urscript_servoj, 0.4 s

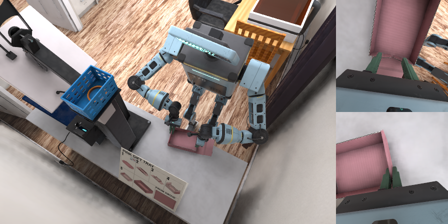R joints 81 35 -100 120 -154 77 84, 411 -96 790, 46 10 -88, 22 -98 1, 5. L joints 63 32 -63 114 -126 92 -8, 401 99 822, 4 -18 -98, -97 -25 0, 55. Torso joints 454. Base. Camera 882 226 2178, -38 -27 -88, -49 87 -6
servoj([1.4081, 0.6031, -1.7458, 2.1003, -2.6838, 1.3381, 1.4638]) # right
rq_move(242) # right
servoj([1.0949, 0.5652, -1.0998, 1.9864, -2.1940, 1.6003, -0.1389]) # left
rq_move(126) # left
set_torso([0.454])
set_base([0.000, 0.000, 0.0000])

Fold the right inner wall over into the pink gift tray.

servoj([1.4056, 0.6007, -1.7459, 2.0910, -2.6772, 1.3306, 1.4602]) # right
rq_move(240) # right
servoj([1.1186, 0.4567, -1.0469, 1.9178, -2.1904, 1.6466, 0.0811]) # left
rq_move(166) # left
set_base([0.000, 0.000, -0.0005])
